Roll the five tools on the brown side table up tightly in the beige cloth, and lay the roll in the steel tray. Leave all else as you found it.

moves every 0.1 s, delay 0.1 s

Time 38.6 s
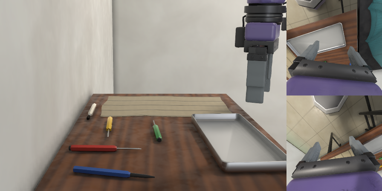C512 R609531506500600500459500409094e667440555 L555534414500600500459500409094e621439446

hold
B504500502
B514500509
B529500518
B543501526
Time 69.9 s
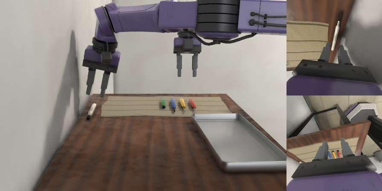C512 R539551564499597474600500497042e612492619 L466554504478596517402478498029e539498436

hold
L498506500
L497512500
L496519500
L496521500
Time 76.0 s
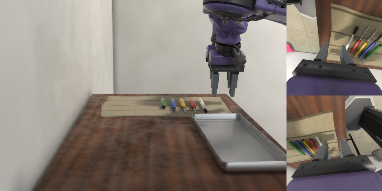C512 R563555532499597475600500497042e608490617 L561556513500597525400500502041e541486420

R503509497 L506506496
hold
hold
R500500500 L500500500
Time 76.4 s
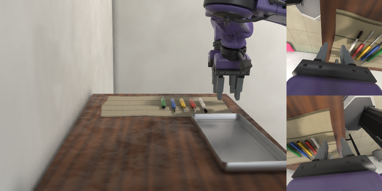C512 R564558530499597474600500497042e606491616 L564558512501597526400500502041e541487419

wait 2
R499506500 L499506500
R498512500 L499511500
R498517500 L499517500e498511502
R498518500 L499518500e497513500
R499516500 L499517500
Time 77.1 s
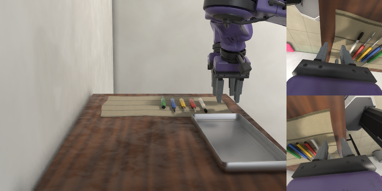C512 R564561530499597474600500497042e605492616 L563561512501597526400500502041e541488419

R499513500500500500490 L499514500500500501491
R498509500 L498509500
R496505500500500500490 L495505500500500500485
R493503500 L493502500500500500500
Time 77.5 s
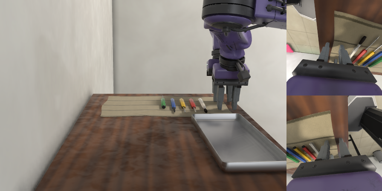C512 R564565530499597474600500497031e604493616 L563566512500597526400500502032e540491420

R492503500500500500490 L492502500500500499490
R490503501 L491502500
R491503501500500500494 L491502500500500500494
R491503501500500500494 L491502500500500500494
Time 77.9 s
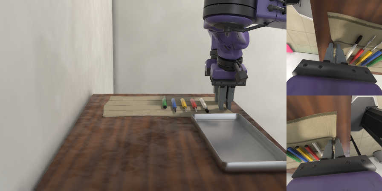C512 R562565530499597474600500497011e603493615 L561566512501597526400500503012e540491419

R492503500 L492502500
L493502500
R496502500e499505500
R499498500 L498498500
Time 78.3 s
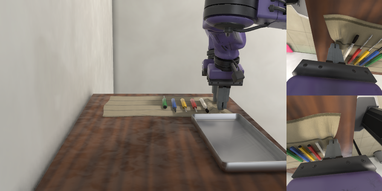C512 R559565530499597474600500497002e602493614 L559566512501597526400500503003e540492418

R500494501 L500494500
R499489501 L499488501
R498484500 L498484500
R498487499 L498487500e501496497
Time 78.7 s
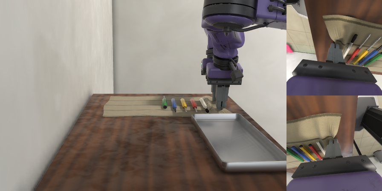C512 R559564531499597474600500497002e602493615 L558564512501597526400500502003e540491418

L499492500
hold
hold
hold
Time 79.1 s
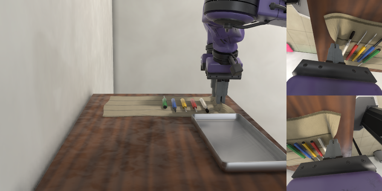C512 R558561530499597474600500497002e602492614 L558561512501597526400500503003e541490418

hold
hold
R493490501 L493491500
R484481501500500499500 L483481500500500499500
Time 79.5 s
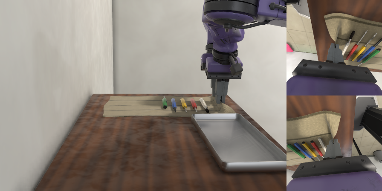C512 R558561530499597474600500497002e602492614 L558561512501597526400500502003e541490418

R469474501500500498500 L468474501
R456474501 L456474501500500498500e502497491
R446478501499500497500e473493481 L446479501500500497500e500503494
R441484502e470497478 L441484501e499507498
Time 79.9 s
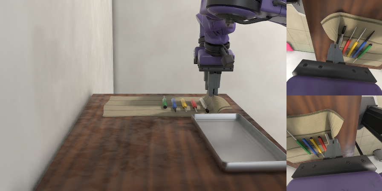C512 R551554531500597474600499497002e599488612 L550555512501597526400501502003e542487416

R439490502499500497500e467500475 L439491502500500497500e498508502
R439496502500500498500e466502472 L439495502500500498500e497510507
R439502502500500497500e465506469 L439502502500500497500e496511511
R440509501500500497500e465510467 L440509501500500497500e496515515
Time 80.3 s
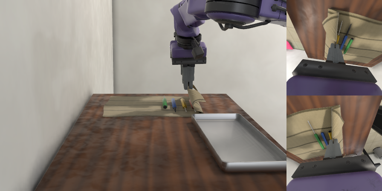C512 R532550531504596474600495497002e589488605 L532550513505597526400504503003e541490416

R445521501500500497500e467516466 L445521501500500497500e495520517
R453532501500500497500e471521468 L453532501500500497500e496524517
R468539501e478523475 L468538501500500497500e496525515
R482538501501500499509e486521484 L482537501500500498509e499522511
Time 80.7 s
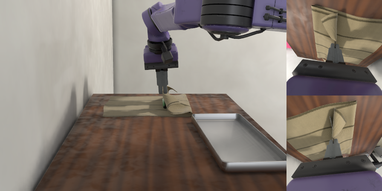C512 R514555531508596474600491498002e578492594 L514555513509596525400509503003e540495421

R495529501503500501500 L495528500498500500500
R504518501505500502512 L503517500496500503521
R508508500505500503500 L507507499495500504500
R510503500504500502512 L510502500496500503512
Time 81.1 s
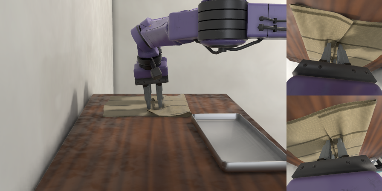C512 R510565532509597476600491498023e575497590 L510565513510597524401510503024e539500424

R510502500 L510502500
R509502500502500500512 L509502500498500501512
R509502500502500500500 L509502500
R510502500502500501512 L510502499498500501512
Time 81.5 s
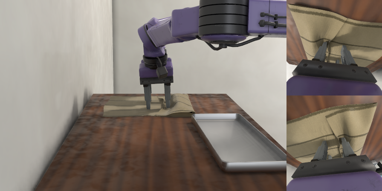C512 R513565531506598479600493498048e576495591 L512565513507598521400507503048e539499425

R511502500 L510502500
R510502500501500500512 L510502500498500500511
R510502500501500500500 L510502500498500500500
R510502500502500500497 L510502500
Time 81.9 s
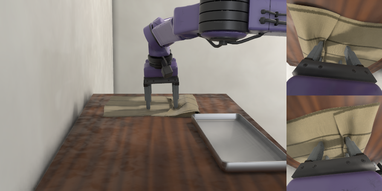C512 R516565531505598481600495498072e577494593 L515565513506598519400505503071e539497424

R513502500 L513502499499500500500
R517502500 L517501499e500500497
R520502500 L520501499e500501496
R521502500 L521501499
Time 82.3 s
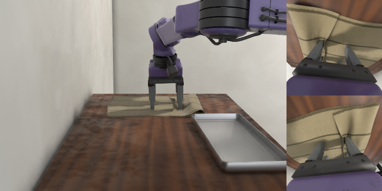C512 R519565531504598483600496497069e579492595 L519565513505598517400504503071e539496424

R521502500e509502511 L521501499
R521502499500500499503e509500510 L521501500
R521502500e509501510 L521501500
R521501499 L519500500
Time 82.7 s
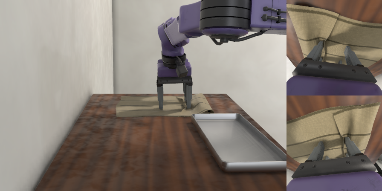C512 R526565531504598483600496497070e582492598 L525565513505598518400504502071e539496422

R515497500500500499497 L514497499
R509491500 L507491499
R500481501 L499481499
R491474502499500500497 L490473499500500500495
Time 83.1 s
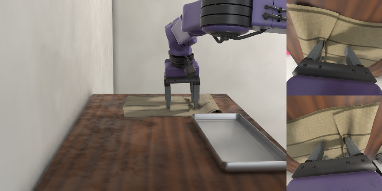C512 R531565531504598483600495498069e584491600 L530565513505598517400505503071e540495421

R475474504498500500500 L475473497501500500500
R459478507497500501491e488500487 L458478495502500501487e500499498
R439486511497500502500e480508478 L439487493503500502500e498508500
R425494513496500502491e473515469 L424494491504500502491e498514504
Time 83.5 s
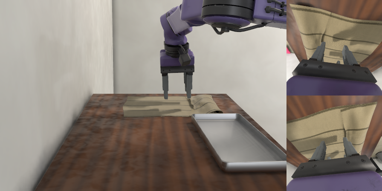C512 R525557532504598481600496498057e583488599 L524557512505598518400505503057e540491421

R417498515496500503500e468518459 L417499490505500503500e497515511
R417501515496500503494e466521449 L416501489505500503494e497516517
R427504513496500504500 L426504490504500503500e497516522
R440508510 L440507492503499503500
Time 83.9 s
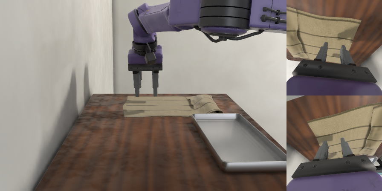C512 R501555536502597477600497498042e574493587 L500555509503597523400502503042e539496423

R460510507 L460509495502499502500
R477509504499501502500 L476508497
L489505499501500501500
hold
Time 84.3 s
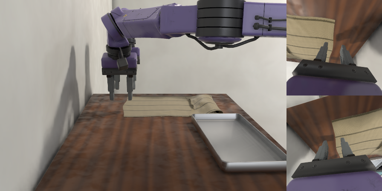C512 R485557539500597474600499498042e567499572 L484558507501597525400501502042e539500430

hold
hold
hold
R506506500 L506506500
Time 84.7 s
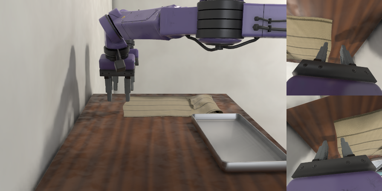C512 R484558539499597474600500497042e566499571 L483558507501597526400500503042e539500430

R511511500 L511512500
R514517500 L513517500
R511518500 L511518500
R507517500 L507516500
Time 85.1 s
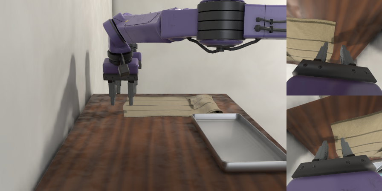C512 R487561539499597474600500497042e568500575 L486562507501597526400500503042e539501428

R504514500500500500490 L504514499500500500490
R504509500 L504509500
R506505500500500500490 L505505500500500500488
R507503500 L507502500
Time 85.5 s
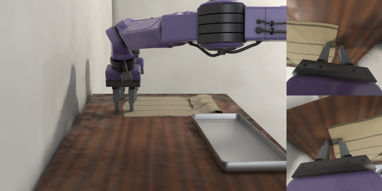C512 R489565539499597474600500497022e569501577 L487566507501597526400500502022e539502427

R507503500500500500490 L507502500500500500490
R508503500 L508502500
R508503500500500500494 L508502500500500500494
R508503500500500499494e502499507 L508502500500500500494e500503494
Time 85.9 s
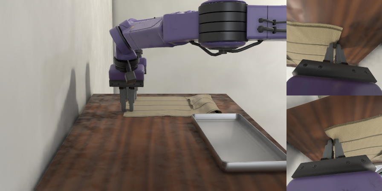C512 R491565539499597474600501497002e570500580 L490566507500597526400500502002e539502426

R507503500e502502506 L507502500
R505503500
R503502500
R501499500 L501498500
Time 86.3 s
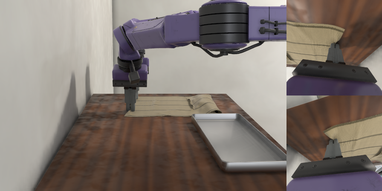C512 R493565539499597474600500497002e571500583 L492566507500597526400499502003e539502424

R500494500 L499494500
R500489500 L500488500
R502484499 L502484499
R503486500 L503487499
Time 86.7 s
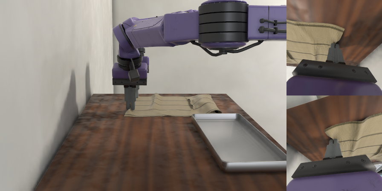C512 R493564539500597474600500497002e571499583 L492564507500597526400500502003e539502424

R502492500 L502492499
hold
hold
hold
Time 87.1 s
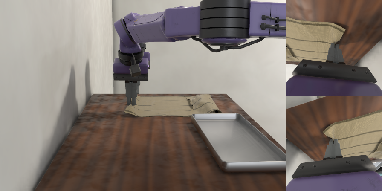C512 R494561539500597474600500497002e571497584 L492561507500597526400500502003e539500423

hold
R506489500500500499500 L507489500500500499500
R514477499500500498500 L514478500500500498500
R529464499500500495500 L530464499500500496500
R545458498500499493500e520476527 L545457499500500495500e505477481
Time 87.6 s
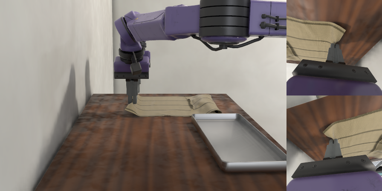C512 R495559539500597474600499497002e572496584 L494559507501597526400501502003e539498422

R561459498499499491500e527476534 L561459498500500493500e506477476
R573465498499500489500e532478537 L572465498499500492500e507480475
R580474498499500488500e535481537 L580475497499500491500e508482476
R585483498500500487500e537485535 L584483497499501491500e508485478
